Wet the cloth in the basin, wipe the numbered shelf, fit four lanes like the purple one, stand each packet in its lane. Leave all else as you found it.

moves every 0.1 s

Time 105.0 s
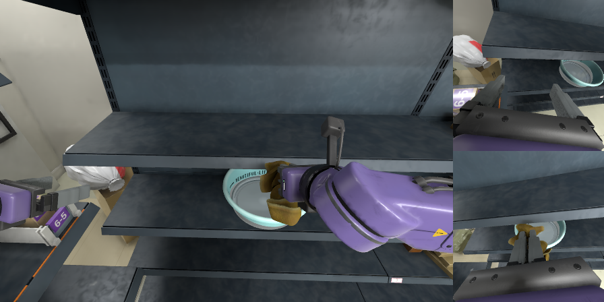C535 R529574336494550586600500507008e614550266 L408584335523552582596500473094e365574214 E500534

R529528524497508500500
R539538530496510500500
R547545531497512500500
R551549529498512500500
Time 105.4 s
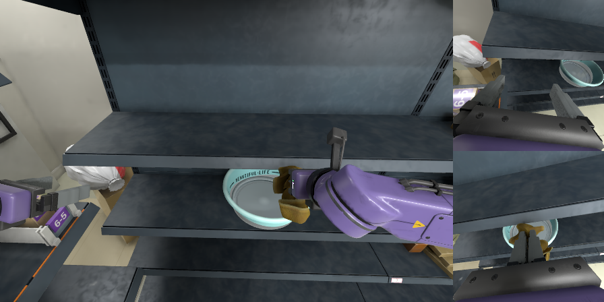C535 R541585345502554584600500497008e617556266 L408584335523552582596500473094e365574214 E500534

R554550525500512500500
R556551522502512500500
R557551518504512499500
R558550516506511499500
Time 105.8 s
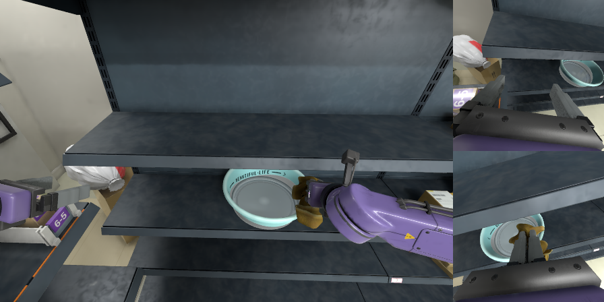C535 R559602352513552584599500485008e622565262 L408584335523552582596500473094e365574214 E500534

R559549513508511499500
R559548512509510499500
R560547512510510498500
R561546514510510498500
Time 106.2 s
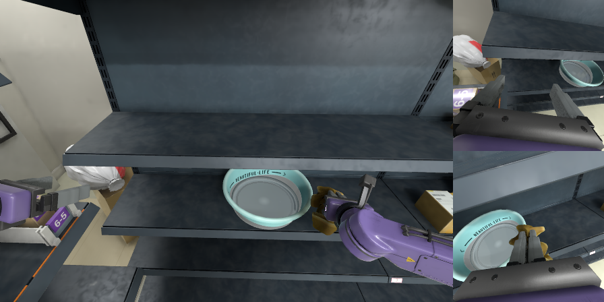C535 R577617356523544587597500475008e626575255 L408584335523552582596500473094e365574214 E500534

R562544517509510498500
R562542521508511498500
R563538526506511498500
R563535531504511498500
